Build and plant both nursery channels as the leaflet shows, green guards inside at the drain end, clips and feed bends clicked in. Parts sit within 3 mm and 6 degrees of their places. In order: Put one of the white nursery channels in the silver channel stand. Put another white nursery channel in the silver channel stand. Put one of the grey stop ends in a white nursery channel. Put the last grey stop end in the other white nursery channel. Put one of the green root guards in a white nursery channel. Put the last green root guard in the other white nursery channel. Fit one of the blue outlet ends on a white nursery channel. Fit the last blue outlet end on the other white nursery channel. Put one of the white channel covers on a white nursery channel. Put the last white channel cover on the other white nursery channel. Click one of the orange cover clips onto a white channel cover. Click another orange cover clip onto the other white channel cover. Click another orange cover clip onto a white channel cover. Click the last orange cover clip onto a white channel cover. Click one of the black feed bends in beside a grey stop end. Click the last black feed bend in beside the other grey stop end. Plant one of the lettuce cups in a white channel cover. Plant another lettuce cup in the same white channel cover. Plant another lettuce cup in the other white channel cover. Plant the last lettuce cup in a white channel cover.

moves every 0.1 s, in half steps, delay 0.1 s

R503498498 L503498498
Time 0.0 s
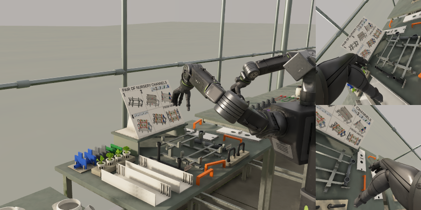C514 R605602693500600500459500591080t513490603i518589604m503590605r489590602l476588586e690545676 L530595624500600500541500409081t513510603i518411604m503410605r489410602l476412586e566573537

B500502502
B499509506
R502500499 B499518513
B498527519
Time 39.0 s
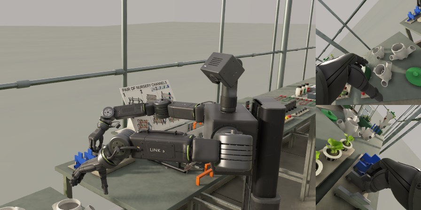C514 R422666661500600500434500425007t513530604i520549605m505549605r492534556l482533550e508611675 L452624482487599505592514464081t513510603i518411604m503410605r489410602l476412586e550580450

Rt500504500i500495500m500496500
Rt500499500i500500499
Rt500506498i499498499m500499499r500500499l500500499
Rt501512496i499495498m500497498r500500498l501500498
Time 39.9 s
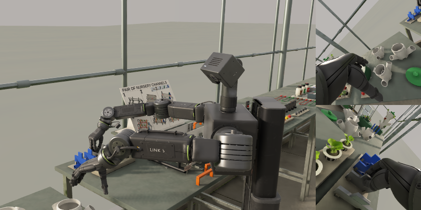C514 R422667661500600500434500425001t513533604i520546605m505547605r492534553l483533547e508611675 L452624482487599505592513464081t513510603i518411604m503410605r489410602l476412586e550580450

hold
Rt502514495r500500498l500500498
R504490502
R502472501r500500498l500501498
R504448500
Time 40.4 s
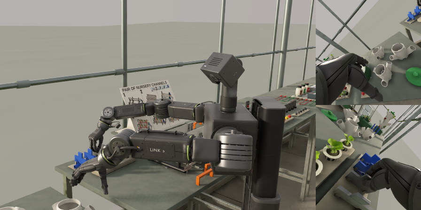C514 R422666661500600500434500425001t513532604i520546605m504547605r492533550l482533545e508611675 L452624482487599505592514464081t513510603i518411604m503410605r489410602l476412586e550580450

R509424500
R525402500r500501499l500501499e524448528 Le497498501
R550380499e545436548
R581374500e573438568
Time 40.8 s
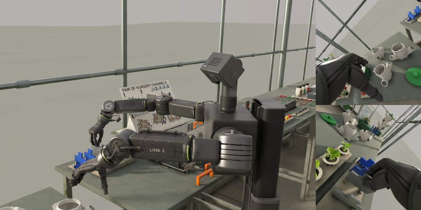C514 R423656661499600500434500425001t513532604i520546605m504546605r492534548l482534543e510606678 L452624482487599505592513464081t513510603i518411604m503410605r489410602l476412586e550580450

R613382500e599450579
R638400500r499501499l500501500e614466580
R654418499e624480574
R661434498
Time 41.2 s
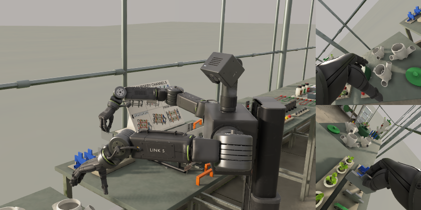C514 R442634661499600500434500425001t513532604i520546605m504546605r492535547l482535543e532596694 L452624482488599505592513464081t513510603i518411604m503410605r489410602l476412586e550580450

R662442497
R655450497
R641456497
R623464499
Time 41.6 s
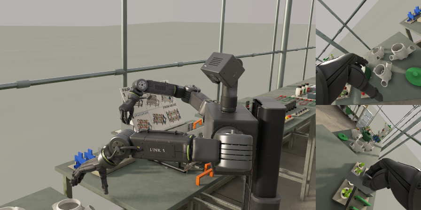C514 R468625660498600500434499425001t513532604i520546605m504546605r491535547l482535543e553599702 L452624482488599505592513464081t513510603i518411604m503410605r489410602l476412586e550580450

R600470498
R575476499499498497500
R552482500
R532490499
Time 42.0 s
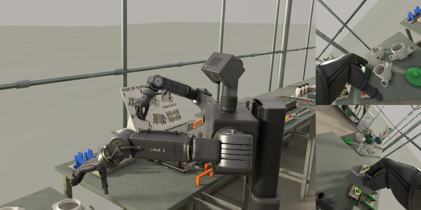C514 R483620660499600500434499425001t513532604i520546605m504546605r491535547l482535543e562602703 L452624482487599505592513464081t513510603i518411604m503410605r489410602l476412586e550580450

R516494499
hold
hold
hold
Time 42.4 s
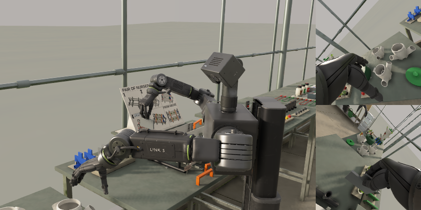C514 R487619660499600500434500425001t513532604i520546605m504546605r491535547l482535543e565603703 L452624482487599505592513464081t513510603i518411604m503410605r489410602l476412586e550580450

B500500498
B501500491
B502500481
B503499471
B503499462
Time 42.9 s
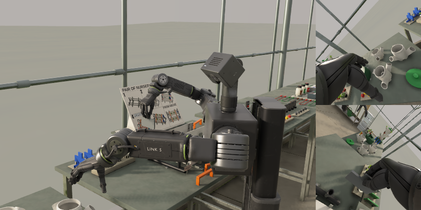C514 R489619663500600500432500427001t513532604i520546605m504546605r491535547l482535543e570603704 L448624486488599506591514461081t513510603i518411604m503410605r489410602l476412586e543580452

B504499453
B505499445
B506498437
B506498431
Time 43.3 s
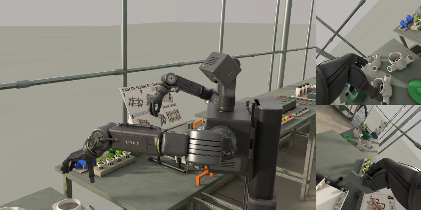C514 R499619674500600500423500436001t513532604i520546605m504546605r491535547l482535543e583603705 L437624504488599507585514450081t513510603i518411604m503410605r489410602l476412586e529580457

B506498425
R504500501 B507498421
B507498418
B507498417
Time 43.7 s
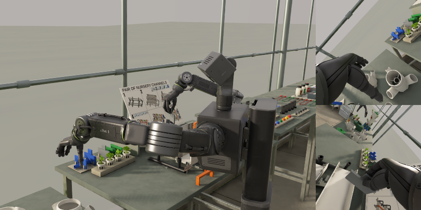C514 R523619693500600500410500456001t513532604i520546605m504546605r491535547l482535543e616603702 L422624543490599509571513431081t513510603i518411604m503410605r489410602l476412586e496580478

B507497416
B508497416
B507498418
B507498422
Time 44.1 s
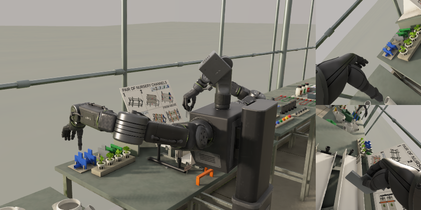C514 R551619705500600500402500479001t513532604i520546605m504546605r491535547l482535543e643603692 L416624584493599511552513416081t513510603i518411604m503410605r489410602l476412586e473580503

B506498426
B506498431
B505499438
B505499446
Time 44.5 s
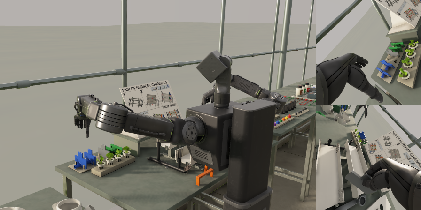C514 R575619710500600500400500498001t513532604i520546605m504546605r491535547l482535543e659603681 L419624616495599512535513407081t513510603i518411604m503410605r489410602l476412586e461580522

B504499454
B504499462
R501498497 B503499472
B502499482
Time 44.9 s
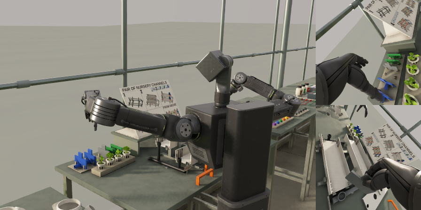C514 R592619710500600500401500512001t513532604i520546605m504546605r491535547l482535543e671603670 L425624640497599513522513403081t513510603i518411604m503410605r489410602l476412586e454580540

B500500492
hold
Rt501514495r500501500
hold
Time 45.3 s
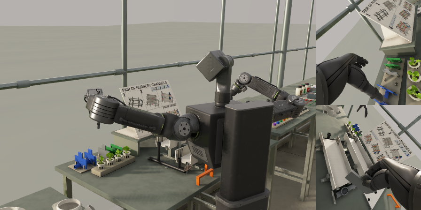C514 R596619710500600500401500515001t513532604i520546605m504546605r491535547l482535543e674603667 L427624645497599513519513403081t513510603i518411604m503410605r489410602l476412586e452580545

hold
hold
hold
hold
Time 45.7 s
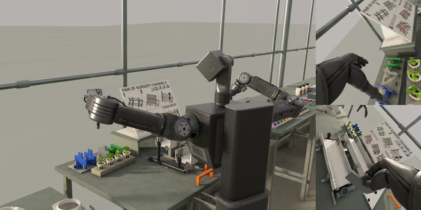C514 R596619710500600500401500515001t513532604i520546605m504546605r491536547l482535543e674603668 L427624645498599513519513403081t513510603i518411604m503410605r489410602l476412586e452580545

R480500474500498500500
R457504451500492500500
R428508419503480501500
R408510396503466501500
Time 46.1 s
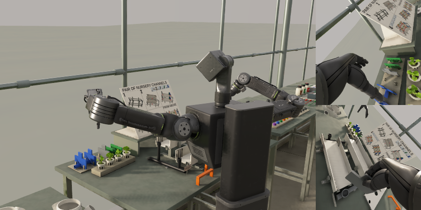C514 R593619707500600500401500514001t513532604i520546605m504546605r491536547l482535543e674603668 L427624645497599513519513403081t513510603i518411604m503410605r489410602l476412586e452580545

R394512381504450502500
R390514374504440502500
R389514373505436504500e428458567
R389514372505434504500
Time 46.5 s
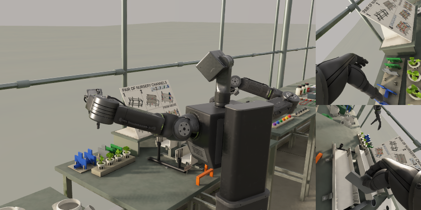C514 R576621689499600503401500490001t513532604i520546605m504546605r491536547l482535543e668599675 L427624645497599513519513403081t513510603i518411604m503410605r489410602l476412586e452580545

R389516372503434505500
R389520373503434505500
R393528375501434506500e355464573
R396534380501438506500e344470563
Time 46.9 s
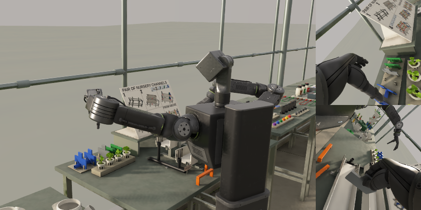C514 R557624669497600505411499454001t513532604i520546605m504546605r491536547l482535543e651591688 L427624645497599513519513403081t513510603i518411604m503410605r489410602l476412586e452580545

R408546394501448506500
R424556410500460504500
R448562435500474504500
R470562460
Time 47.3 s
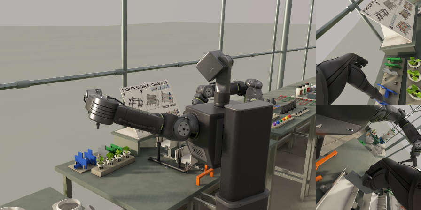C514 R541631651493600504430499428001t513532604i520546605m504546605r491536547l482535543e626587697 L426624645498599513519513403081t513510603i518411604m503410605r489410602l476412586e452580545

R486550480499494503500
R498536492
R501520497
hold
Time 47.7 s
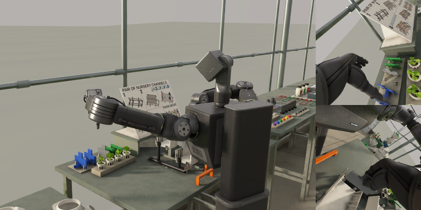C514 R536640646492600504435498424001t513532604i520546605m504546605r491536547l482535543e618591699 L427624645498599513519514403081t513510603i518411604m503410605r489410602l476412586e452580545

R502502499
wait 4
R503500501
hold
hold
hold
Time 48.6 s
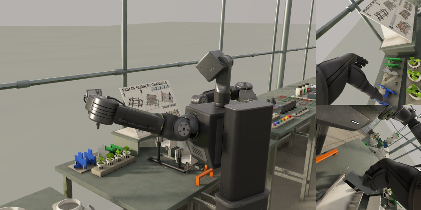C514 R536642646492600504435497424001t513532604i520546605m504546605r491536547l482535543e617592699 L427624645498599513519514403081t513510603i518411604m503410605r489410602l476412586e452580545

R504506500e503500501
R504514500499502503500e504502500
R504518500
R503516501
R503514501
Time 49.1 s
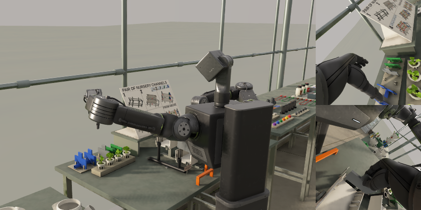C514 R536644646491600503435497424001t513532604i520546605m504546605r491536547l482535543e618592699 L427624645498599513519514403081t513510603i518411604m503410605r489410602l476412586e452580545

R502512499
R505510497
R508508493
R505510497498500497500
